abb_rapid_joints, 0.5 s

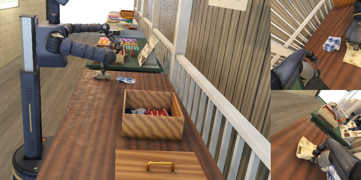R joints 77 -1 -95 89 70 -47 11, 401 219 60, 0 2 -100, 12 99 2, 0, tips 14 36 125, 24 50 125, 7 51 126, -10 43 56, -22 42 51. L joints 68 82 -62 101 100 -62 -19, 504 400 186, -1 0 -100, -82 58 1, 21, tips 16 -29 124, 23 -65 125, 7 -65 125, -10 -40 66, -21 -39 60. Torso joints 641. Base. Camera 192 -1923 686, 21 92 -33, 98 -19 8
T_ROB_R: MoveAbsJ [77.0,-0.8,-95.4,89.3,70.1,-46.9,11.4], vmax, fine, tool0;
T_ROB_R: g_MoveTo 0.0;
T_ROB_R: Set_thumb [14.0,36.0,124.6];
T_ROB_R: Set_index [23.8,49.5,125.3];
T_ROB_R: Set_middle [6.7,50.8,126.1];
T_ROB_R: Set_ring [-10.0,43.0,55.7];
T_ROB_R: Set_little [-21.8,41.9,51.1];
T_ROB_L: MoveAbsJ [67.7,82.4,-61.7,101.4,100.1,-61.7,-19.3], vmax, fine, tool0;
T_ROB_L: g_MoveTo 20.9;
T_ROB_L: Set_thumb [15.5,-28.9,123.9];
T_ROB_L: Set_index [23.3,-64.7,125.2];
T_ROB_L: Set_middle [6.6,-64.8,125.3];
T_ROB_L: Set_ring [-9.6,-39.9,65.7];
T_ROB_L: Set_little [-21.0,-38.6,59.8];
Set_torso [640.7];
Set_base [0.0,0.0,0.0];

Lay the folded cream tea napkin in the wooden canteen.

T_ROB_R: MoveAbsJ [83.2,-1.7,-90.3,91.0,75.1,-54.5,14.0], vmax, fine, tool0;
T_ROB_R: Set_thumb [17.1,54.9,117.0];
T_ROB_R: Set_index [21.0,40.4,121.4];
T_ROB_R: Set_middle [5.3,40.6,120.7];
T_ROB_R: Set_ring [-10.1,43.3,55.5];
T_ROB_R: Set_little [-21.2,41.3,51.2];
T_ROB_L: g_MoveTo 21.1;
T_ROB_L: Set_index [23.3,-64.8,125.2];
T_ROB_L: Set_middle [6.1,-65.0,125.7];
T_ROB_L: Set_little [-21.2,-39.1,59.4];
